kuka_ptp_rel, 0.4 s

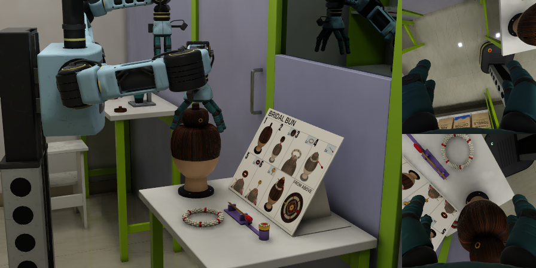R joints 100 24 -91 106 100 -90 -75, 402 -20 254, 0 1 -100, -92 40 0, 112, tips 19 -73 127, 19 72 128, -19 72 127, -19 -72 128. L joints 23 125 -3 113 -51 97 -73, 329 395 409, 0 0 -100, 0 -100 0, 112, tips 19 66 131, 19 -66 131, -19 -66 131, -19 66 131. Torso joints 652. Base. Camera 178 -1694 665, 13 96 -25, 99 -14 0

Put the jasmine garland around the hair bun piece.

R: PTP_REL {A1 -7.22, A2 9.74, A3 -6.32, A4 6.76, A5 -10.09, A6 6.77, A7 -3.59}
L: PTP_REL {A1 0.07, A2 -0.04, A3 -0.10, A4 0.03, A5 -0.05, A6 -0.02, A7 -0.02}
